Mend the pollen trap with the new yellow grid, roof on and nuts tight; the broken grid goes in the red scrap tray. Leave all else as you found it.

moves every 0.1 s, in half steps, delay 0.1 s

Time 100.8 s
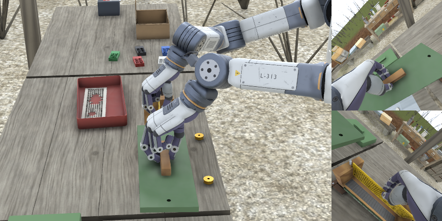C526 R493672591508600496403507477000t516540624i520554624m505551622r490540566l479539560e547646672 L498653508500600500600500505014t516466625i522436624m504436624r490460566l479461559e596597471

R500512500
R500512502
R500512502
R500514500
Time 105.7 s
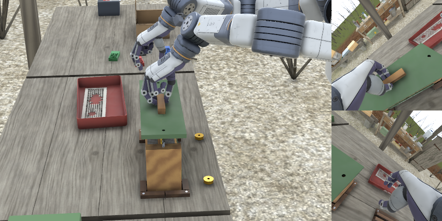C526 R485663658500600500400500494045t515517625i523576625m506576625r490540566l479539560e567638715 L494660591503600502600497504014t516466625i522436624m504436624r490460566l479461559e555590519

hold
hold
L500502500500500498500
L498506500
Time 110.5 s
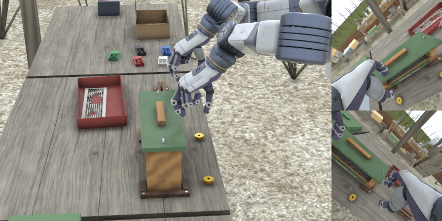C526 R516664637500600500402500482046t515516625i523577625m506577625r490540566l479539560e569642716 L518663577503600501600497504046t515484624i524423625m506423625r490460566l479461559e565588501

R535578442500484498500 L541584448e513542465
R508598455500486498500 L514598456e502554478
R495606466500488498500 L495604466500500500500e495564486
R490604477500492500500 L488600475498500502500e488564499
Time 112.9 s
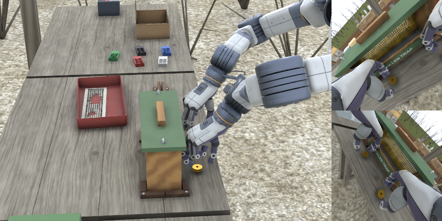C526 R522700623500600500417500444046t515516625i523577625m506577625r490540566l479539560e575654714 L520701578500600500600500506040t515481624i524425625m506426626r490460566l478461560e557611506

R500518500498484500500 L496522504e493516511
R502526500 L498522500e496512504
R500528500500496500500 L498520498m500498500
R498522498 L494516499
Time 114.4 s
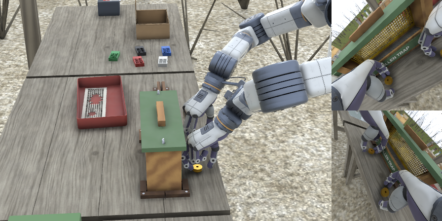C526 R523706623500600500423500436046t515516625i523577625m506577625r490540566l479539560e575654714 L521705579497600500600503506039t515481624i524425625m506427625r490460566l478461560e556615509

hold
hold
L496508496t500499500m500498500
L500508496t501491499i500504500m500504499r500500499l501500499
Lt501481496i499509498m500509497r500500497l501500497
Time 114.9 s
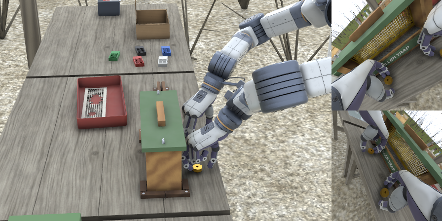C526 R522706623500600500423500436046t515516625i523577625m506577625r490540566l479539560e575654714 L521705579497600500600503506039t515480624i524426625m506426625r490460566l478461560e556615509

L500506498t502472492i499514497m500514496
Lt502475492i499513497m500513496r500500497l501500497
Lt499510502i501497501m500497502r500500502l500500502
Lt499512503i500496502r500500502l500500502
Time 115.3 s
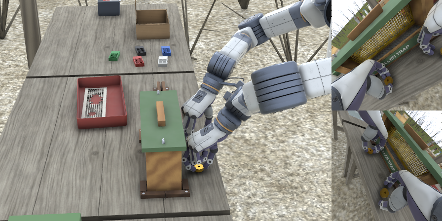C526 R522706623500600500423500436046t515516625i523577625m506577625r490540566l479539560e575654714 L521706579499600500600501506020t516467622i524433624m506433624r490460563l479461557e556615509

Lt499513502m500496502
Lt500506501m500497502r500500501l500500501
Rt500513500i500488500m500489500 Lt500493500i500511500m500510501
Lt500487500i500507500m500506500
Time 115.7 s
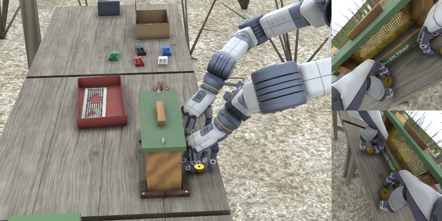C526 R522706623500600500423500436046t515516625i523577625m506577625r490540566l479539560e575654714 L521706579500600500600500506035t515479625i524429626m506429626r490460566l479461559e556615509

Rt500513500i500488500m500488500 Lt500490500i500508500m500508499
Rt500502499i500498500m500495500 Lt500498499i500503499
Rt501505498i500498499m500499499r500500499l500500499 Lt501495498i499507498m500507497r500500499
Rt501509497i499496499m500498499r500500497l500500497 Lt501489496i499509497m500509496r500500497l500500498
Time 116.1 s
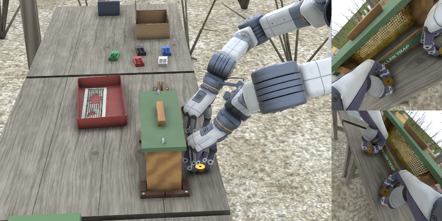C526 R522706623500600500423500436024t515527625i524566626m506565625r490540566l479539560e575654714 L521706579500600500600500506022t515473625i524436626m506436626r490460566l479461559e556615509

Rt501508498i500497499m500499499l501500497 Lt502483495l501500497
Rt501507498i499496499m500497499r500500497 Lr500500497
R508488501500496500500t501507499i499495499r500500497l501501497 L508492499m499507498r500500497l501499497
R520468502500490500500m500496499 L522478496500496500500t501485496i498508498r500500497
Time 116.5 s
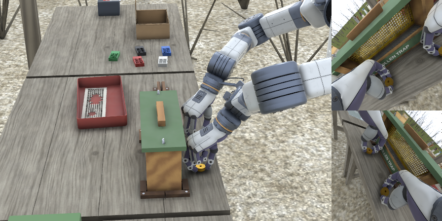C526 R522706623500600500423500436021t515530624i524566625m506566625r490540563l479539557e575654714 L521706579500600500600500506020t515472624i524437626m507438625r490460562l479461557e556615509

R531438505500470500500t500508499r500500497 L537458490500486500500r500500497l500500498
R539412506500442500500i500494499m500496499r500500497l500500498e502468518 L544440482500470500500r500500497l500500498e507470487
R537396509500418500500t501510497l500500498e491422533 L542422478500452498500e502464498
R533394509500402500500t501511497i499493498m500495498r500501497l500500498 L534404479500432498500r500499498l500499498e497462510
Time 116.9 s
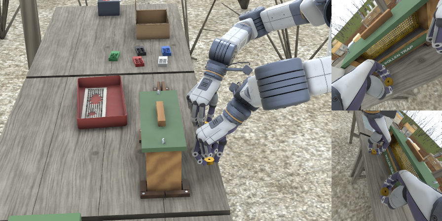C526 R528694624500600500442500419021t515529624i524565626m506565625r490540559l479540554e576649718 L528697576500600500598500519020t515472624i524437626m506438626r491460559l479461554e557612507

R511402509500398500500t501513496m500494498l500501498 L520398480500418498500e492462523
R492414505500396498500i499492498 L502402480500410500500e489466531
R468424503498396498500i499493498r500501499 L480412478498408500500r499499499l500499499e487462537
R450430503498394498500l500501499 L461422472498406498500e492436543
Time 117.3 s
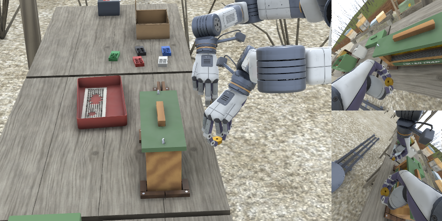C526 R530676625499600501504501400020t514530624i524565625m506565625r490541557l478541552e570637719 L531679572500600501575500566020t515472624i524437626m506438626r491459558l479460552e556605510

R434440504500394498500t502513497r499502499 L445432467500406498500e499410550
R424444505500394498500 L432438464500406498500r500499499l500499499e503410554
R416450504500396498500 L422444463500408500500e499438554
R412456502502394500500e421426361 L416450460500408500500e497458557
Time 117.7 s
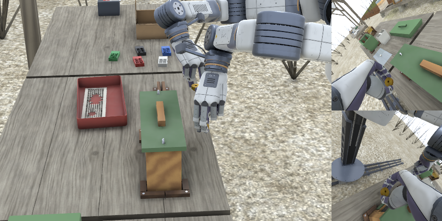C526 R519666626500600500560500420020t514530624i524565625m506565625r490542556l478542551e555632703 L522667567500600501530499595020t515472624i524437626m506438626r490458557l478459551e555591518

R420464502502408500500e438410373 L424458463500420500500e493480549
R436472502502428500500e458414397 L441470471500440500500e492494539
R456480502502448500500e476424418 L458480480498456500500e490512525
R464484501502456502500e485418423 L464484485498464502500e490516523
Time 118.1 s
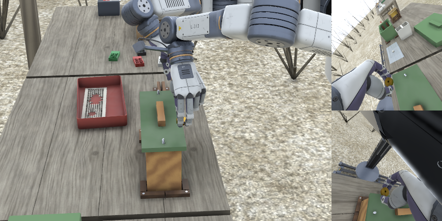C526 R504659627501600499595499469020t515530624i524565625m506565625r490543556l478542551e543618679 L507659560500600501477499597020t515472624i524437626m506438626r490458556l478458551e554586527

R464486503502458502500t502511497i499494498m500495498e492412416 L466486485500464502500e490518519
R464490503500462502500t501509498i499495499m500496499e498422416 L468492485500468500500
R468496501500468500500e504448417 L475498486500474500500
R474504502500474500500t501510497i499494498m500495498e507466423 L479502490500478500500
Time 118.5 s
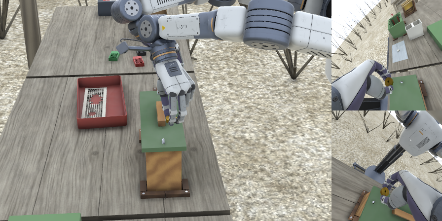C526 R498656627501600500600499496021t515530624i524565625m506565625r490543556l478542551e541603664 L501656557500600501454499589020t515472624i524437626m506438626r490458556l478458551e552589532

R478506504500476500500t501509497i499494498m500496498e507478421 L481504492500480500500
R480504504500476502500e507486429 L481504492500480500500
R484504501502480504500i499495499e505496449 L485506493500484502500
R490508501502488502500e504504476 L489508495
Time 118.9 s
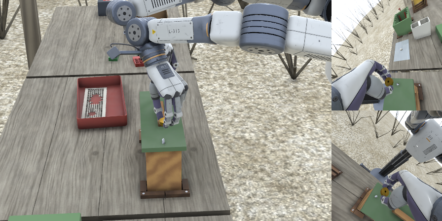C526 R493657628500600499599500515021t515529624i524564625m506565624r490543556l478542551e542598649 L497657555500600501441500581020t515472624i524437626m506438626r490458556l478458551e551593535

R496508502e501506490 L496508498
hold
R500504502 L502504502
L500500500
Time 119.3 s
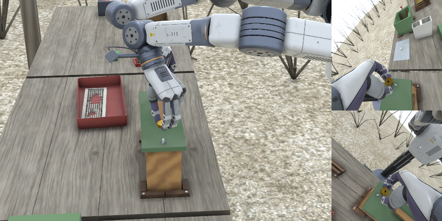C526 R492658628500600500598500519021t515529624i524565625m506565625r490543556l478542551e542599646 L496658555499600501439499579020t515472624i524437626m506438626r490458556l478458551e550595536

hold
hold
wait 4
R502498500
hold
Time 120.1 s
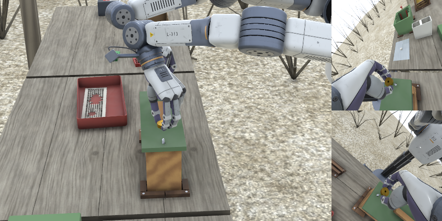C526 R492659628500600500598500518021t515529624i524565625m506565625r490543556l478542551e542599646 L496659555499600501439499579020t515472624i524437626m506438626r490458556l478458551e550595536

hold
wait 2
R500502500 L500504500
R498508500 L500508500
R498512500 L500510500t500485496i499509497m500506498r500499500
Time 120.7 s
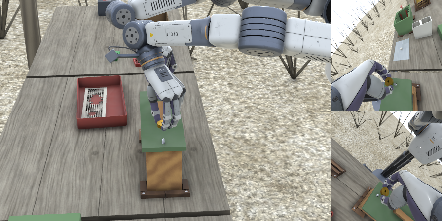C526 R492658628500600500598500518021t515529624i524565625m506565625r490543556l478542551e542598646 L496659555499600501439499579020t515472624i524437626m506438626r490458556l478458551e550595536

R498512500 L500510500
R498512500 L500510500
R498512500 L500512500
R498510500 L500512500
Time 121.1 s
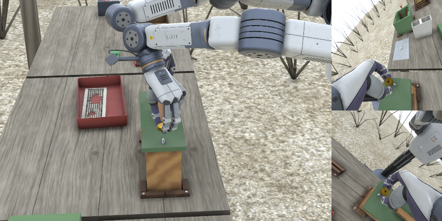C526 R492661628500600500598500518021t515529624i524565625m506565625r490543556l478542551e541600645 L496661555499600501439499579020t514472624i524438626m506437626r490457556l478458551e550596536

R498510500 L500512500
R500512500 L500510500
R500512500 L500510500
R500512500 L500510500
